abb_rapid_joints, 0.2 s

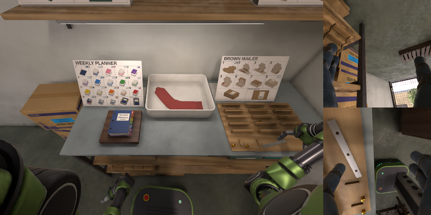R joints 53 24 103 26 -112 131, 395 -604 884, -21 -3 -98, -96 -17 21, 112, tips 0 -65 146, 12 63 147, -12 63 147. L joints 2 -22 69 -42 -88 -1, 159 365 461, 9 49 -87, -89 43 16, 126, tips 0 75 145, 12 -74 147, -12 -74 147. Torso joints 524. Base. Head 6 53. Camera 106 6 1522, 60 6 -80, 10 -100 0
T_ROB_R: MoveAbsJ [52.8,24.5,103.0,26.3,-111.6,130.8], vmax, fine, tool0;
T_ROB_R: g_MoveTo 111.7;
T_ROB_R: Set_thumb [0.0,-65.4,146.0];
T_ROB_R: Set_index [11.5,63.4,146.8];
T_ROB_R: Set_middle [-11.5,63.3,146.8];
T_ROB_L: MoveAbsJ [1.6,-21.6,68.6,-42.2,-88.2,-1.3], vmax, fine, tool0;
T_ROB_L: g_MoveTo 126.1;
T_ROB_L: Set_thumb [0.0,75.2,145.4];
T_ROB_L: Set_index [11.5,-74.1,146.5];
T_ROB_L: Set_middle [-11.5,-74.1,146.5];
Set_torso [524.2];
Set_base [0.0,0.0,0.0];
Set_head [5.6,52.7];

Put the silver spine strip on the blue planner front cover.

T_ROB_R: MoveAbsJ [52.8,24.2,103.1,28.0,-111.0,130.5], vmax, fine, tool0;
T_ROB_R: g_MoveTo 93.3;
T_ROB_R: Set_thumb [0.0,-55.2,146.0];
T_ROB_R: Set_index [11.5,52.8,146.9];
T_ROB_R: Set_middle [-11.5,52.2,146.8];
Set_head [5.6,52.6];
